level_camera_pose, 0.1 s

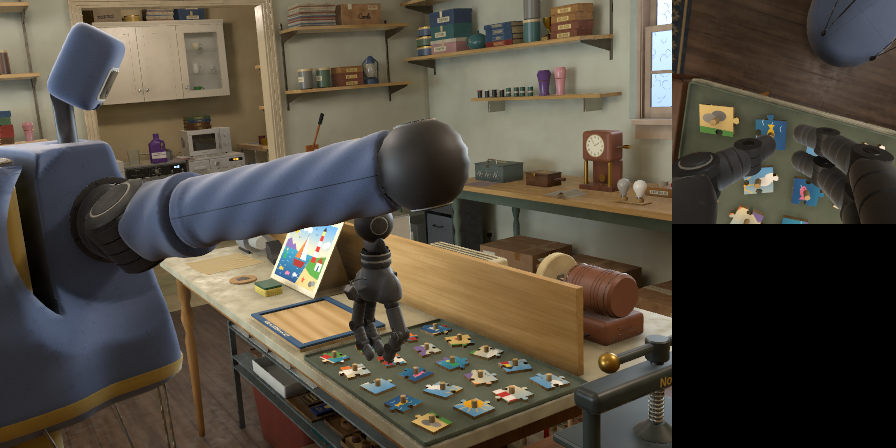R 51 526 1308, -1 100 1, -64 -1 76, 16, tips 0 -20 176, 15 19 178, -15 19 178. Base. Camera 656, -2 20 98, 100 8 0
R513632577499600501436499576016t500500500i500500500m500500500 B500500500

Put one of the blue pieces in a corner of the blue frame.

R513633577
